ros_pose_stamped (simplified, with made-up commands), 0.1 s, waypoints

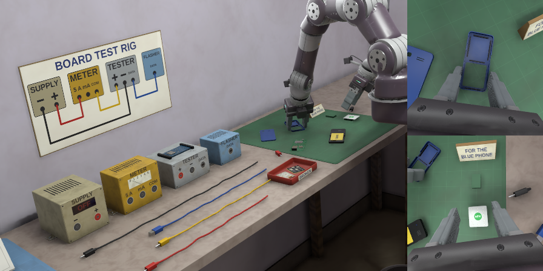R 360 -205 62, 50 7 -87, 4 -100 -6, 60. L 496 -46 19, 33 -34 -88, -71 -70 0, 49. Base. Camera -439 1610 686, 60 -72 -33, -79 -60 -12
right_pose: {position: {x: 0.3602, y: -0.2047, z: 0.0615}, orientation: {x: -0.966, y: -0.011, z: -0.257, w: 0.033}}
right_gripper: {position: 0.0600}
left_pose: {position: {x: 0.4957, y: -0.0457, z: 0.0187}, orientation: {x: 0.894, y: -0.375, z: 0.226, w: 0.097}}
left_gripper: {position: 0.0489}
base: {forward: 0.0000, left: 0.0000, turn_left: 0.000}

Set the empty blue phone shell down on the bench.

right_pose: {position: {x: 0.3565, y: -0.2111, z: 0.0582}, orientation: {x: -0.972, y: 0.020, z: -0.233, w: 0.008}}
left_pose: {position: {x: 0.4955, y: -0.0456, z: 0.0177}, orientation: {x: 0.894, y: -0.375, z: 0.226, w: 0.098}}
left_gripper: {position: 0.0389}
base: {forward: 0.0001, left: 0.0003, turn_left: 0.000}
